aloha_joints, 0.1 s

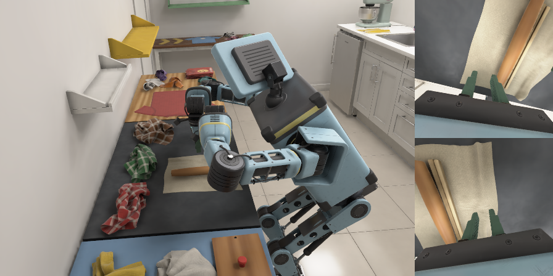R joints 130 33 -82 113 97 -98 74, 461 -113 862, 0 -1 -100, 11 -99 1, 24. L joints 135 28 -81 121 -76 97 -81, 395 75 895, 1 -1 -100, 8 -100 1, 30. Torso joints 264. Base. Camera 476 1203 1600, -4 -88 -46, -100 7 -4
[2.364, 0.487, -1.410, 2.113, -1.323, 1.691, -1.408, 0.28, 2.263, 0.572, -1.434, 1.972, 1.687, -1.713, 1.299, 0.22, 0.264, 0.000, 0.000, 0.000]

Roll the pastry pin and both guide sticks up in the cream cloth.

[2.379, 0.442, -1.417, 2.128, -1.311, 1.674, -1.209, 0.28, 2.258, 0.581, -1.423, 1.926, 1.679, -1.727, 1.114, 0.25, 0.264, 0.000, 0.000, 0.000]
